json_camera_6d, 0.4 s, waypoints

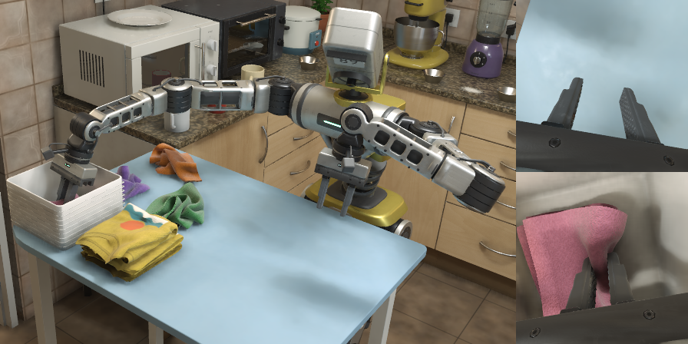R -492 80 1668, -33 92 22, -80 -40 45, 14. L 165 77 1467, -20 91 37, -92 -30 24, 44. Base. Camera 906, 6 -89 -46
{"right": {"position": [-0.492, 0.080, 1.668], "rotation": [-0.500, 0.029, -0.865, -0.799, -0.400, 0.449], "gripper": 0.014}, "left": {"position": [0.165, 0.077, 1.467], "rotation": [-0.328, 0.291, -0.899, -0.923, -0.304, 0.238], "gripper": 0.044}, "base": [0.000, 0.000, 0.000]}

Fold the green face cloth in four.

{"right": {"position": [-0.458, -0.033, 1.628], "rotation": [-0.573, -0.006, -0.820, -0.766, -0.352, 0.538], "gripper": 0.038}, "left": {"position": [0.165, 0.076, 1.467], "rotation": [-0.328, 0.291, -0.899, -0.923, -0.304, 0.238], "gripper": 0.044}, "base": [0.000, 0.000, 0.000]}
